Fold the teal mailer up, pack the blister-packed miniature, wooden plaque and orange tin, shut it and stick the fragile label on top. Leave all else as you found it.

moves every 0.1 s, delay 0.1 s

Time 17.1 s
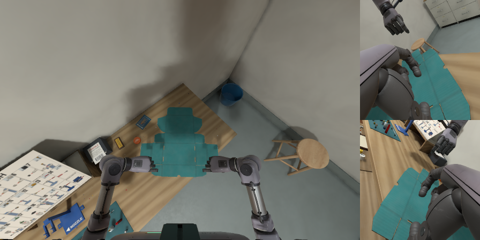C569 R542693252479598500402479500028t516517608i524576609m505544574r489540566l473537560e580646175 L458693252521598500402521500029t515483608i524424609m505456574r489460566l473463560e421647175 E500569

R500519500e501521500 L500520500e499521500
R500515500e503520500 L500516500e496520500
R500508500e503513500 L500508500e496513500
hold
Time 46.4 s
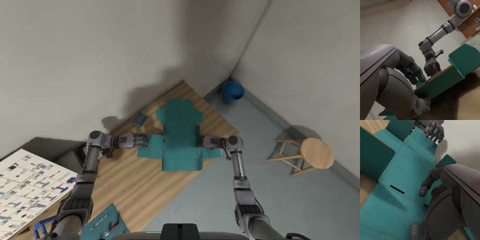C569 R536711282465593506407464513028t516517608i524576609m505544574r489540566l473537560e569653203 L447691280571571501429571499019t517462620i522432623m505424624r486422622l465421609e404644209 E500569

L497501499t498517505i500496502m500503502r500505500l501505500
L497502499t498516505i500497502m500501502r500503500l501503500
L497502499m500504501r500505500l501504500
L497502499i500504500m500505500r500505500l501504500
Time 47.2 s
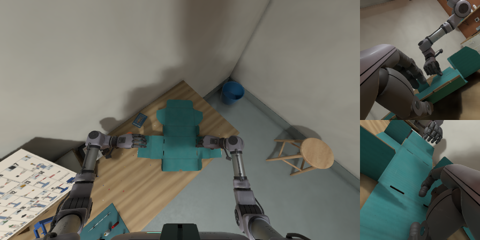C569 R536711282465594506407465513028t515517608i524576609m505544574r489540566l473537560e569653203 L445692280571571501429571499029t515478625i522435626m505434626r487432622l467431609e404643210 E500569

L497502499t502477494i499509497m500503498
L497502499t502474492i499510496m500503498
L497501499t503473488i499512495m500506497
Rt501497501 L497501499t501489495i500505498m500503499l500501500
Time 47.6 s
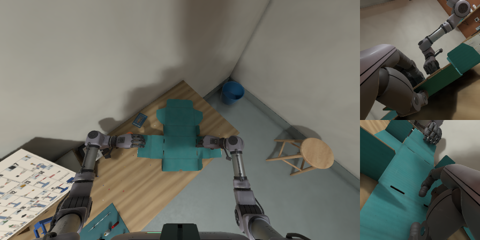C569 R536711282465593506407464513028t515517608i524576609m505544574r489540566l473537560e569653203 L444693280571571501429571499000t516455619i522441623m505439623r488437622l468436609e403643211 E500569

L497502499t502487493i499510496m500503498
L496502499t502488494m500502499
L496502499t502484493i499516495m500507499r500503500l501503500
Lr500505500l501504500
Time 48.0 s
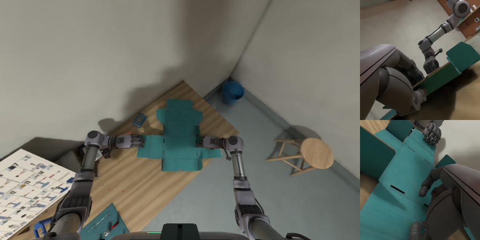C569 R536711282465593506407464513027t515517608i524576609m505544574r489540566l473537560e569653203 L443693280571570501430571499000t516455619i522441623m505440622r488438622l469437609e403643211 E500569

Lt503482492i499517494r501506500l501505500
Lt503479490i499518493m500507498r500505500l501505500
Lr500504500
Rt501496500 Lt503478489i498518493m500507498r500505498l501503500
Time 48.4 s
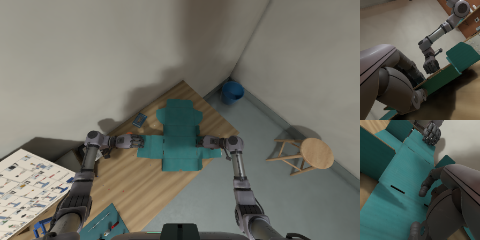C569 R536711282465593506407464513027t515517608i524576609m505544574r489540566l473537560e569653203 L443694280571570501430571499000t516456621i521443624m505442624r488443622l470444609e403643212 E500569

Lt504476488i498519492m500508497r500506498
hold
Rt501495501 Lt504475487i498519492m500508497r500504498l500502500
L500503499500500505500
L505509499499500512500
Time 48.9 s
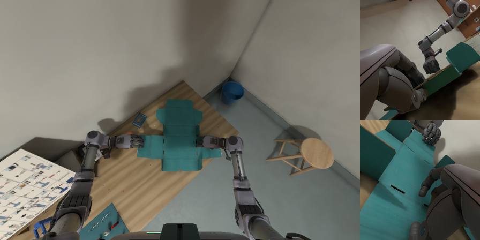C569 R536711282465593506407464513028t515517609i524576609m505544574r489540566l473537560e569653203 L443695280568574501426568500000t516457622i521444625m505443624r488444621l470446610e404643211 E500569

L509512499499500517500
L512512500500500519500t504474486i498519491r500502499l500503499
L513509500500500519500
L514505499500499519500
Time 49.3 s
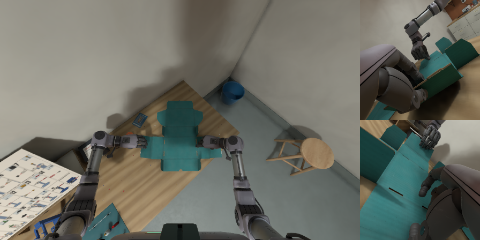C569 R536711282465594506407465513029t515515609i524576609m505544574r489540566l473537560e569653203 L447700280545589500411545500000t515457622i521445625m505444624r488444621l470446609e409646207 E500569

Rt502497500 L516501499500499519500
L517499499500500519500
Rt502498500 L518499500500500518500
L518500500500499518500
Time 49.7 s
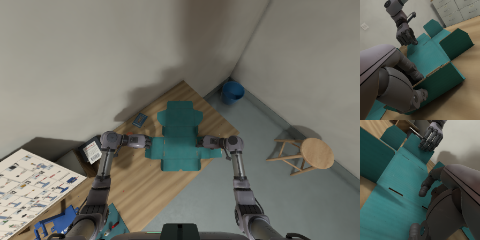C569 R536711282465594506407465513029t515515609i524576609m505544574r489540566l473537560e569653203 L451699280522598500402522500000t515457622i521445625m505444624r488444621l470445610e422651203 E500569

L520500499500499519500
Rt502499499 L521501499499499519500
L517501499499499514500
L509501499499500507500t505474486r500501500
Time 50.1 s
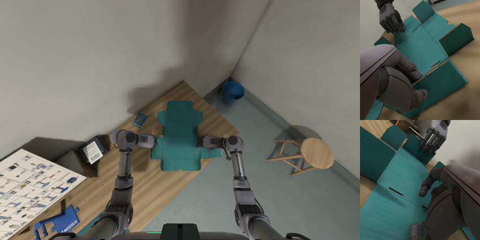C569 R536711282465594506407465513028t516516608i524576609m505544574r489540566l473537560e569653203 L457700280497600500400497499000t515457621i521445624m505444624r488444621l470443610e445654204 E500569

L503501499500500502500
Rt501499500
hold
hold
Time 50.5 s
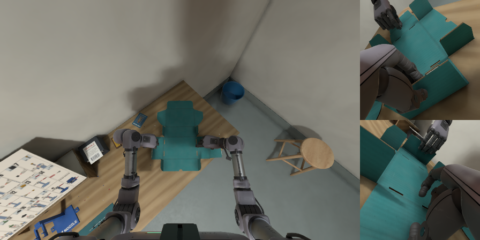C569 R536711282465594506407465513029t515516608i524576609m505544574r489540566l473537560e569653203 L458699280495600500400495499000t515459622i521444625m505444625r488443622l470442610e447654205 E500569

Lt502486494i499509496m500504498r500501500l501503499
Rt501499501 Lt500501500i500501500m500501500r500501500l500501500
Li500499500m500499500r500499500l500499500
Rt501500501
Lt500499500i500499500m500498500r500498500l500498500
Lt500500499i500498500m500498500r500498500
Lt500504500i500495500m500495500r499494500l499495500
Lt500509501i501493500m500494500r499494500l499496499
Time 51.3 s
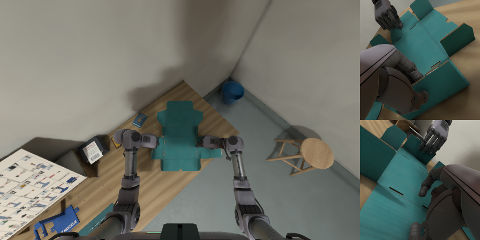C569 R536711282465594506407465513028t515517609i524576609m505544574r489540566l473537560e569653203 L458700280495600500400495499003t515460622i521443625m505442624r488441622l469441610e447654204 E500569

Lt500511502m500495501l499496499
Lt500510502l499496499
L496500499500500496500t500508502i500497501m500497501r500498500l499496500
Rt502500500 L489499499500500490500
